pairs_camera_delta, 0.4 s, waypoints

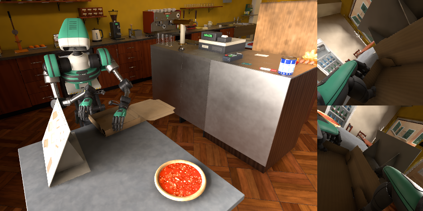R -487 82 1400, 4 100 8, -1 8 -100, 96, tips 13 -15 122, 21 105 124, 4 107 125, -13 107 121, -28 104 102. L -277 152 1319, -5 100 -1, 15 2 99, 33, tips 14 -29 122, 20 -79 125, 4 -75 125, -13 -72 122, -28 -74 109. Base. Camera 1532, -3 -89 -46

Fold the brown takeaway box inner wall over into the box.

R: position x=+20 y=-2 z=-1 rotation rx=-4.2 ry=-13.5 rz=-7.2 grip=-5 thumb thumb_x=+18 thumb_y=+8 thumb_z=+2 index index_x=+1 index_y=-1 index_z=+1 middle middle_x=+0 middle_y=+0 middle_z=+1 ring ring_x=+0 ring_y=-1 ring_z=+0 little little_x=+0 little_y=+0 little_z=+0 | L: position x=-2 y=+13 z=+8 rotation rx=+0.8 ry=+0.4 rz=+0.4 grip=+3 thumb thumb_x=+1 thumb_y=+7 thumb_z=+2 index index_x=+0 index_y=+5 index_z=+0 middle middle_x=+0 middle_y=+1 middle_z=+0 ring ring_x=+0 ring_y=+1 ring_z=+0 little little_x=+0 little_y=+1 little_z=+0 | base forward=+0 left=+0 turn_left=+0.0
